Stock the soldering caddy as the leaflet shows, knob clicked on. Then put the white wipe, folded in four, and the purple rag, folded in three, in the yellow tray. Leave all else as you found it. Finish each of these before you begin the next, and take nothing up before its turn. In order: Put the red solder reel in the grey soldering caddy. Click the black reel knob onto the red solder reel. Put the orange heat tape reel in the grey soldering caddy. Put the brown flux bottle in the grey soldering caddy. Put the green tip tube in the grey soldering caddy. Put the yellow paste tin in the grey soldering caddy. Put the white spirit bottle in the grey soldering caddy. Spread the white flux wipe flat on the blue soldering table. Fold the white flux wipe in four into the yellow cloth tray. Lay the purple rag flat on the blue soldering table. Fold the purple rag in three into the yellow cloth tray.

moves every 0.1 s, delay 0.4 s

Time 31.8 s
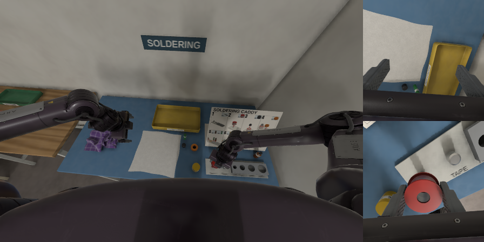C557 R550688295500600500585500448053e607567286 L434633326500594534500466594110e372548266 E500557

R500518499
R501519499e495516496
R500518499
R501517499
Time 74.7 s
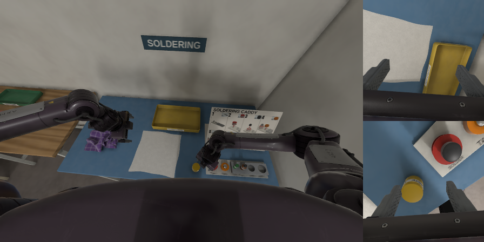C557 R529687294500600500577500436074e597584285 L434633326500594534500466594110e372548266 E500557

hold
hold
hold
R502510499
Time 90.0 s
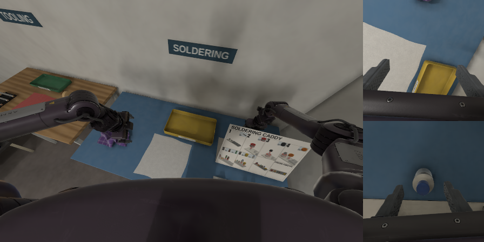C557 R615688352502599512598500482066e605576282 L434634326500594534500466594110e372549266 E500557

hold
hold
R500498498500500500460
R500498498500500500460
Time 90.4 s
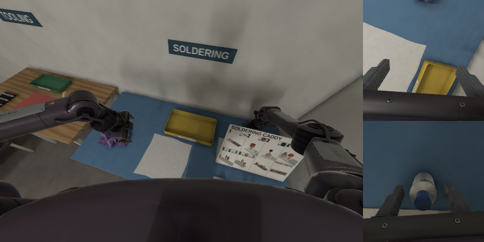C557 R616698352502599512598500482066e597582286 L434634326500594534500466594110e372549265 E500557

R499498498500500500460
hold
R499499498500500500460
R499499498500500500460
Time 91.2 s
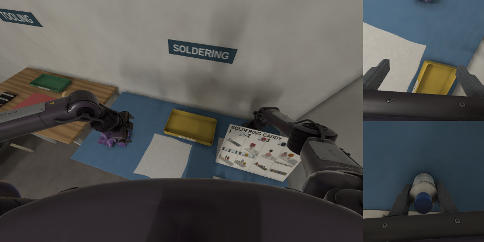C557 R616698352502599512598500482039e596583287 L434634326500594534500466594110e372549265 E500557

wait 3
R499483498502500501500
R499464498503500501500
R501451498504500502500
R499447498504499503500 L500499498
R499445499504499502500
R499445500504500502500
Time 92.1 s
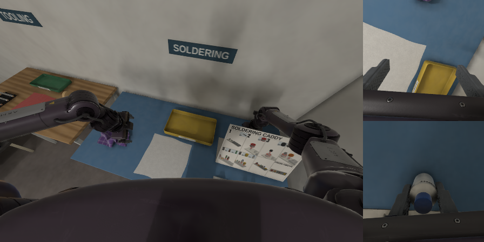C557 R615696352502599513598500482039e600581284 L434634326500594534500466594110e372549265 E500557

R498446500504500502500
R498446499504499502500
R499446499504499502500
R500446499504499503500
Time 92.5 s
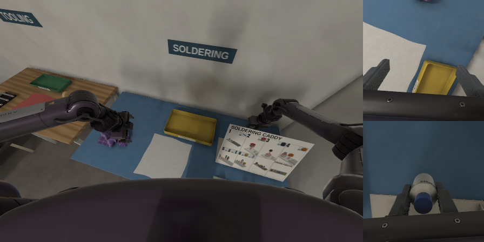C557 R615674352499598519599504483039e615568274 L433634326500594534500466594110e371549266 E500557

R499446499504500503500
R498447496504500502500
R496452487504503502500
R495459475503507501500
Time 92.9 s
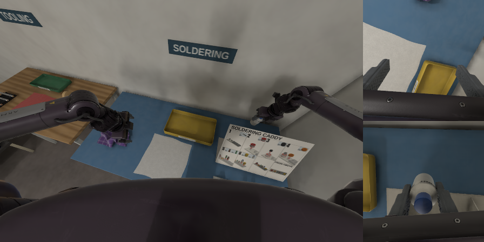C557 R615651352497597525598508484039e623559264 L434634326500594534500466594110e372549266 E500557

R493473461502511501500
R492488452501514501500
R491497447500516501500
R491499447500517500500e501488460
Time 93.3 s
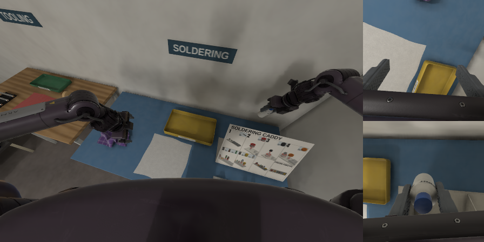C557 R614628350494595532598512483039e626552255 L433634326500594534500466594110e371549266 E500557

R491500448500516500500
R491500450500515501500
R492501453499514501500
R493500461499512500500
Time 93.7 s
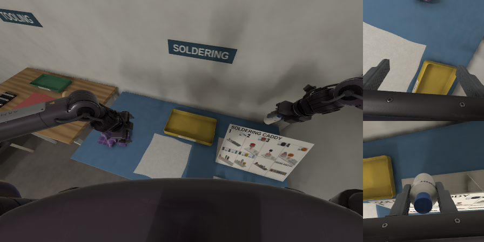C557 R611621331500594534592513464039e629544236 L433634326500594534500466594110e371549266 E500557

R496499477500507500500
hold
hold
hold
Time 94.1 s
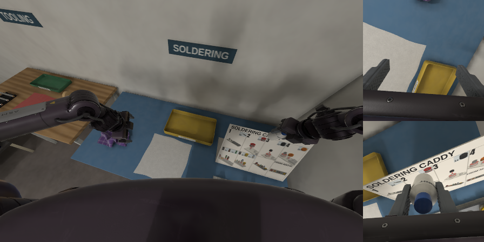C557 R607621310507594534581514443039e626539218 L434634327500594534500466594110e372549266 E500557

hold
hold
R499499497
R500499497
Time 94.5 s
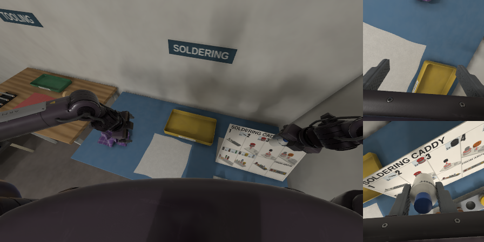C557 R606621304509594533578514438039e625537214 L434634327500594534500466594110e372549267 E500557

R500499498
hold
hold
B498501495
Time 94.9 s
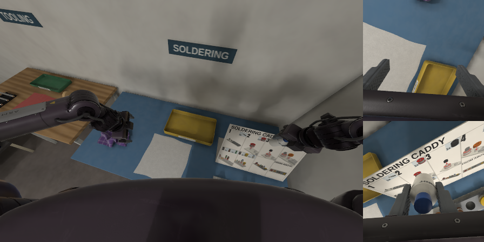C557 R606621304509594533578514439039e625537214 L434634326500594534500466594110e372549266 E500557

B491503482
B481507465
B473510450
B468512441
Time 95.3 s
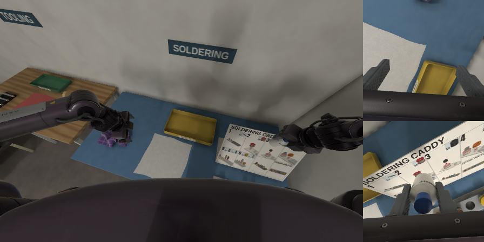C557 R607622304509594533578514439039e624537213 L434634327500594534500466594110e372549266 E500557

B467512440
B470511446
B478509458
B487505474
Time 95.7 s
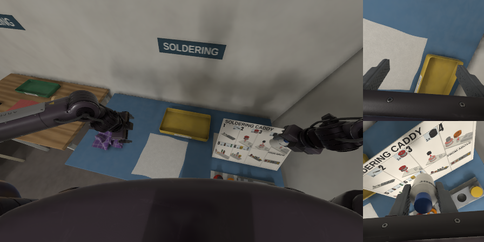C558 R606622302509594532578513438039e624537210 L433634325500594534501466594110e371548263 E500557

hold
hold
hold
hold
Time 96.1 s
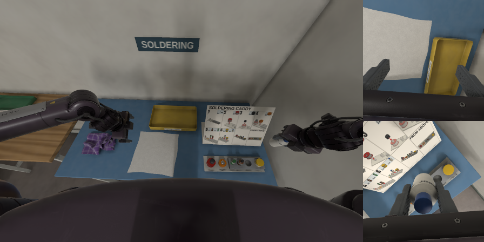C557 R606621305509594534578514439039e624537216 L433634328500594535500465594110e371549269 E500557

hold
hold
hold
hold
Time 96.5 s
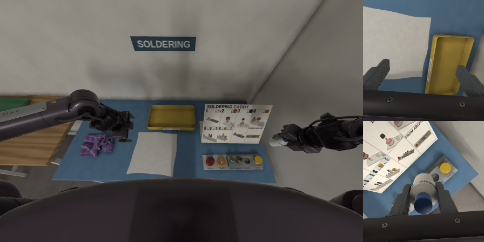C557 R606622304509594533578514439039e625537213 L434634327500594534500466594110e372549266 E500557

hold
hold
R500512498498503500500
R500528497496507501500
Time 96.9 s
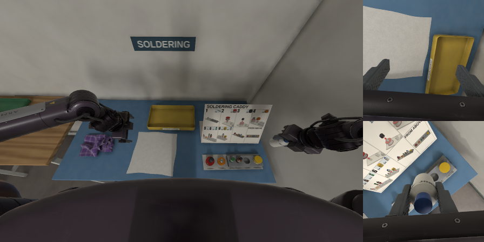C557 R607621304509594533578514439039e624537214 L433634327500594535500465594110e372549267 E500557

R500541498495510501500
R499546499494511501500
R499548499493511501500
R499548499493510501500
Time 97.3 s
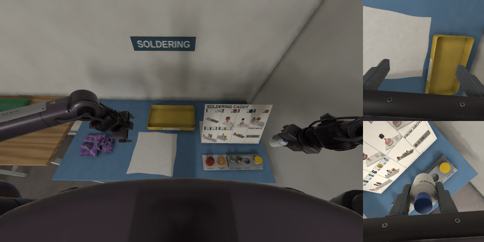C557 R607624304510594531577513437039e625537215 L434634327500594534500466594110e372549266 E500557

R499548498494510502500
R499547498495510502500
R499545498495509502500
R498542498496507502500
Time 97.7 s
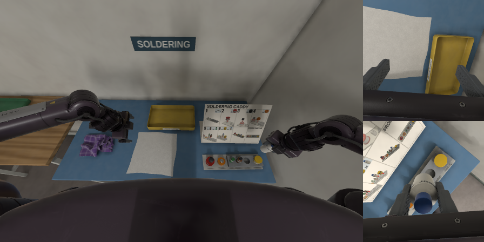C557 R607644304512597520565508425039e628542230 L433634327500594534500466594110e372549266 E500557

R498537499498504501500
R499533499499502500500
R500529499
R499525499e495512514
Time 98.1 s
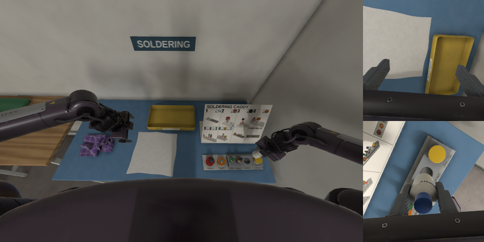C557 R606665303511599510553502415039e628551244 L434634326500594534500466594110e372549266 E500557

R499515499e496506511
hold
hold
hold
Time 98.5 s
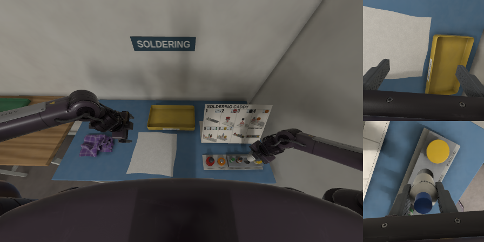C557 R606681303511599507549500413039e626559252 L433634326500594534500466594110e372549266 E500557

R499506497
R499512496
R499512497
R500509499
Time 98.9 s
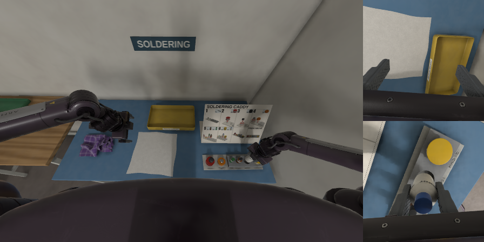C557 R606685303511599507550501413039e625561254 L434634326500594534500466594110e372549266 E500557

R500508499
R499509499
R499511499
R499513499
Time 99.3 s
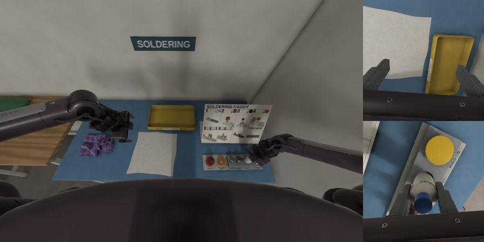C557 R606690303511599507550501413039e625563255 L434634326500594534500466594110e372549266 E500557

R499508499
R499502499
hold
hold
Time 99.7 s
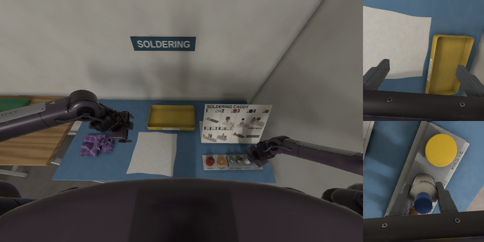C557 R606695303511599507550501413039e623565257 L434634326500594534500466594110e372549266 E500557

R499499499500501500515
hold
hold
hold
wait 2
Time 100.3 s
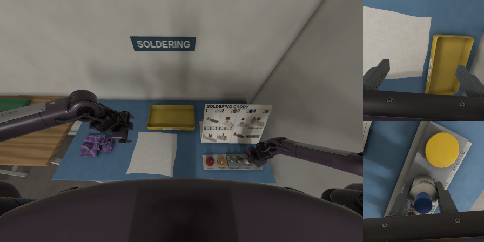C557 R606696303511599507549501413039e623567258 L434634326500594534500466594110e372549266 E500557

R500493499
R500481499
R500470499
R501463498
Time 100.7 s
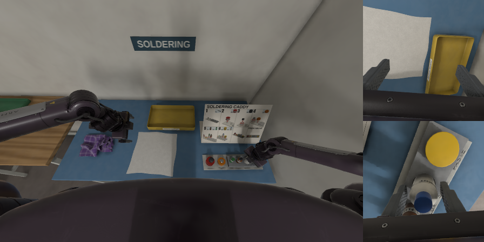C557 R606696303511599507549501413054e623567258 L434634326500594534500466594110e372549266 E500557

R500463498
R499468499
R500478499
R500490500
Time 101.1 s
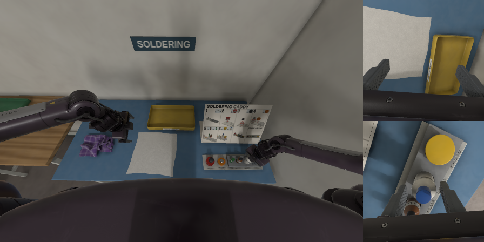C557 R606689303511599507549501413054e625563255 L434634326500594534500466594110e372549266 E500557

hold
hold
hold
hold
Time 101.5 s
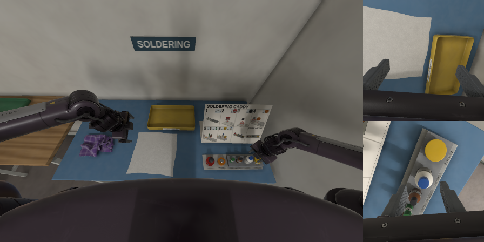C557 R606675303511599507549501413054e627556249 L434634326500594534500466594110e372549266 E500557

B500500501
B500501510
B499502525
B499504542
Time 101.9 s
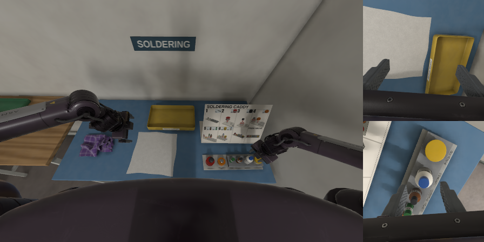C557 R606675303511599507549501413054e627556249 L434634326500594534500466594110e372549266 E500557

B499505554
B498506562
B498506564
B499506561
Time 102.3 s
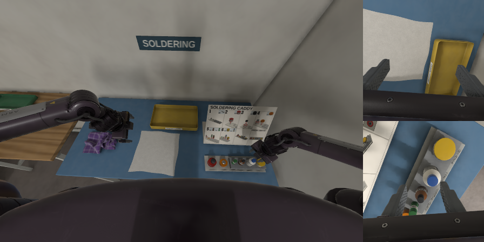C557 R606675303511599507549501413054e627556247 L433634326500594534501466594110e372549268 E500557

B499505552
B499504538
B499502521
hold
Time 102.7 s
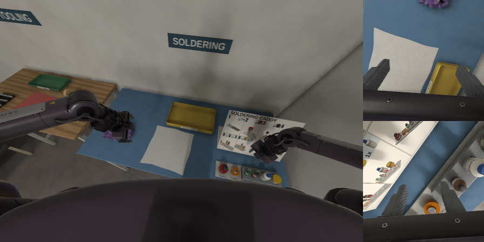C557 R606675303511599507549501413054e629556246 L434634326500594534500466594110e374549269 E500557

hold
hold
hold
hold
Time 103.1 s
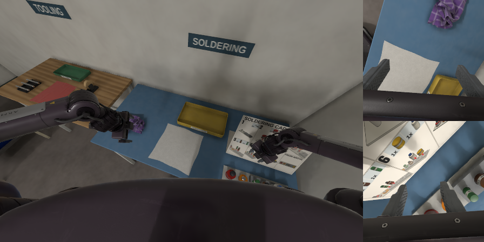C557 R606675302511599507549500413054e628556249 L434634326500594534500466594110e372549266 E500557

hold
hold
hold
hold
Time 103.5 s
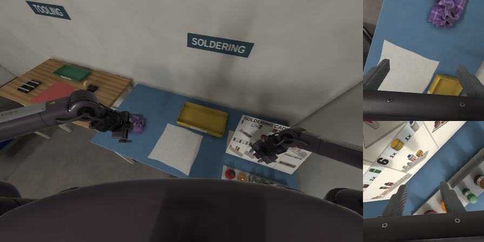C557 R606675303511599507549501413054e627556249 L433634326500594534500466594110e371549266 E500557

R485497502500504501492 L511497507499502500460
R468497506500509501500 L523497517497504500460
R457499509499512501500 L530499524495505500460
R453500510499513501500 L534501527495505500460
R451499510499513502500 L536501528495505501460
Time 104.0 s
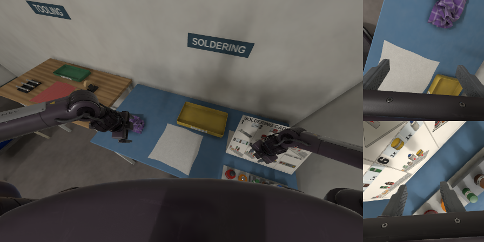C557 R606675303511599507549501413054e627556249 L434634326500594534500466594110e372549266 E500557

R451499508499514502500 L536502525495506501467
R451499508500514502500 L534508522495507500500e537500535
R451499507500513502500e478518532 L529519519494507500500e536505529
R451499509500514502500e474515533 L518531512494507501500
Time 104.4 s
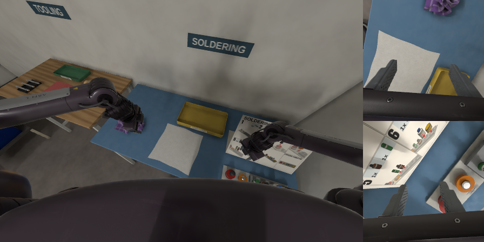C557 R589675306510599504534501406046e624562258 L446634336502596528507472596079e381549283 E500557

R450499511500514502500 L508541504495507501500
R450500509500514502500 L501547500495507501500
R450499509500514501500 L499546498496506501500
R451499508500513501500 L498546497496506501500
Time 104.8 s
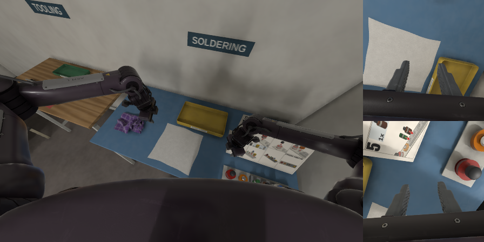C557 R568674310507600502514501401046e616570270 L461637346503598519517481597046e397549298 E500557

R452501509500514502500 L498546496496506501500
R456509508501515502500 L499545497496506501500
R462518507501516502500 L500544497496505502500e528520506
R476527504501514503500 L500539498496505502500
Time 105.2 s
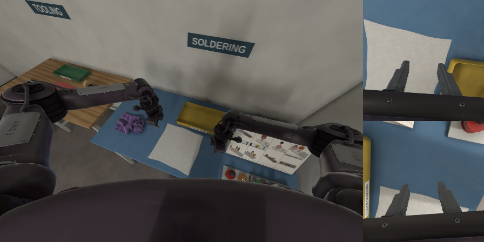C557 R546675315505600500492501400046e604578282 L464658348503599510527489596046e405559302 E500557

R490529502501511502500 L500531498497504501500
R498519500501506501500 L500517498499502501500
R500506499
hold
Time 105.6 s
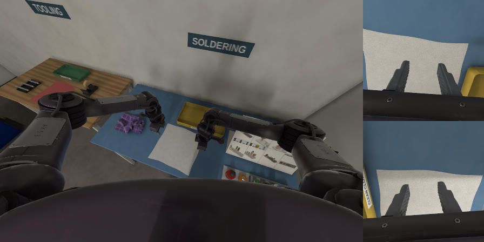C557 R527679319502600500470501405046e590586290 L463679347501600503535497593046e415568304 E500557

R500499499500500500500
R500499499 L500499499
hold
hold
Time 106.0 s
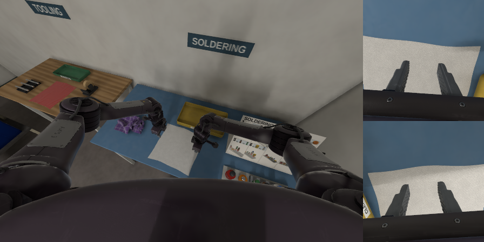C557 R524687320500600501460501408046e586590288 L463687346500600500539500592046e421573304 E500557

L500500498
R501499500 L499501498
hold
L500500499
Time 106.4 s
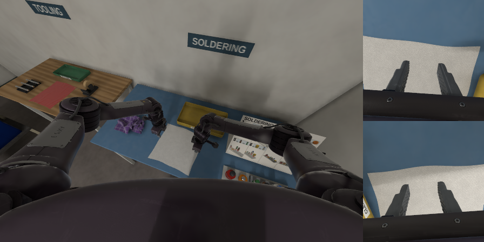C557 R524687320500600501460501408046e586590288 L463687347500600500539500592046e421573304 E500557

hold
hold
R498512498 L499511498
R497525497e489507501 L498524498
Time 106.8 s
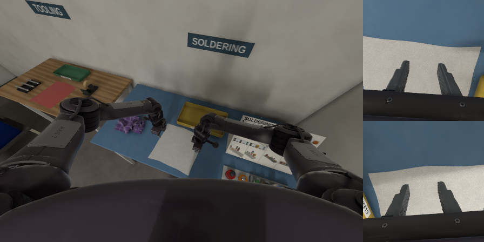C557 R525687320500600501460501408046e586590289 L463688347500600500539500592046e421573304 E500557

R497532497e486509500 L498531497
R497531499e485510499 L499530498
R498527497 L499526498500501500500
R498521498 L499519498
R499516498 L499513498
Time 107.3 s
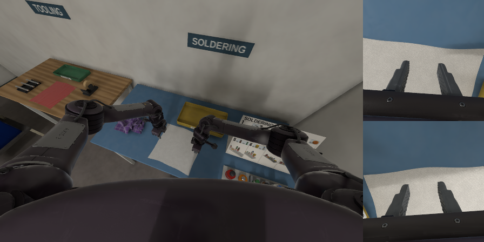C557 R524693320500600500460501408046e584591289 L463693346500600500539500592046e423576304 E500557

R500511498 L499510498
R500505499 L500505499
hold
hold
